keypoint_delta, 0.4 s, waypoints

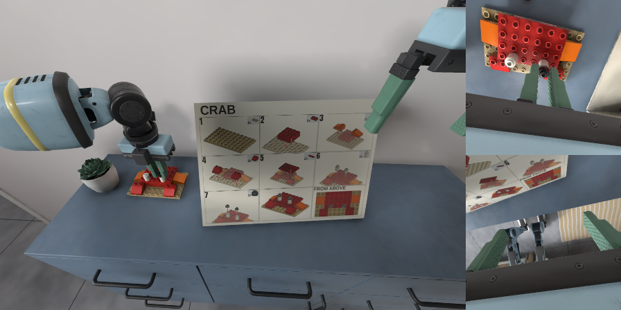R 256 131 203, 0 100 0, 100 0 -5, 110. L -205 370 324, 0 100 1, 100 0 -9, 15. Base. Camera 437, 0 68 73, 100 0 0

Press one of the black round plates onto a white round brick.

R500500500 L500503501486500502514500499 B500500500
